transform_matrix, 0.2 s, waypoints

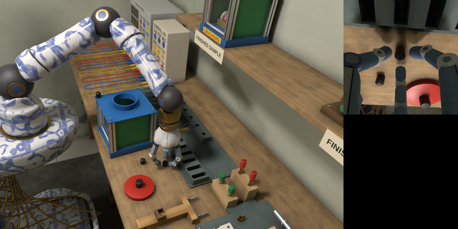R 478 -248 24, 0 0 -100, -43 -90 0, 32, tips 0 -24 146, 20 12 147, -21 12 147. Base. Camera 168 -888 737, 36 72 -59, 91 -40 7
matrix: 0.903 -0.429 -0.005 0.478 -0.429 -0.903 0.003 -0.248 -0.005 0.000 -1.000 0.024; gripper: 0.032; thumb: 0.000 -0.024 0.146; index: 0.020 0.012 0.147; middle: -0.021 0.012 0.147
base: 0.000 0.000 0.000

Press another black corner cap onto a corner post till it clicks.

matrix: 0.903 -0.429 -0.003 0.479 -0.429 -0.903 0.002 -0.247 -0.004 -0.001 -1.000 0.012; gripper: 0.031; thumb: 0.000 -0.023 0.147; middle: -0.020 0.012 0.147
